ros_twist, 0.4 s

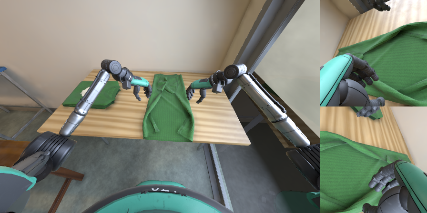R 511 -153 979, 0 -1 -100, 58 81 -1, 31, tips 15 24 124, 21 70 125, 4 70 125, -13 70 122, -28 73 109. L 515 114 981, 0 1 -100, -55 83 1, 32, tips 15 -23 124, 21 -70 126, 4 -70 126, -13 -70 122, -27 -73 109. Base. Head 3 46. Camera 103 4 1378, 66 4 -75, 5 -100 0

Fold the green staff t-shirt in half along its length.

right_twist: {linear: {x: -0.097, y: 0.034, z: -0.096}, angular: {x: 0.00, y: 0.01, z: 0.18}}
right_gripper: {position: 0.031}
right_thumb: {thumb_x: 0.000, thumb_y: 0.000, thumb_z: 0.000}
right_index: {index_x: 0.000, index_y: 0.000, index_z: 0.000}
right_middle: {middle_x: 0.000, middle_y: 0.000, middle_z: 0.000}
right_ring: {ring_x: 0.000, ring_y: 0.000, ring_z: 0.000}
right_little: {little_x: 0.000, little_y: 0.000, little_z: 0.000}
left_twist: {linear: {x: -0.098, y: -0.051, z: -0.099}, angular: {x: 0.01, y: -0.01, z: -0.15}}
left_gripper: {position: 0.032}
left_thumb: {thumb_x: 0.000, thumb_y: 0.000, thumb_z: 0.000}
left_index: {index_x: 0.000, index_y: 0.000, index_z: 0.000}
left_middle: {middle_x: 0.000, middle_y: 0.000, middle_z: 0.000}
left_ring: {ring_x: 0.000, ring_y: 0.000, ring_z: 0.000}
left_little: {little_x: 0.000, little_y: 0.000, little_z: 0.000}
cmd_vel: {linear: {x: 0.000, y: 0.000}, angular: {z: 0.000}}
head: {pan: 0.00, tilt: 0.00}
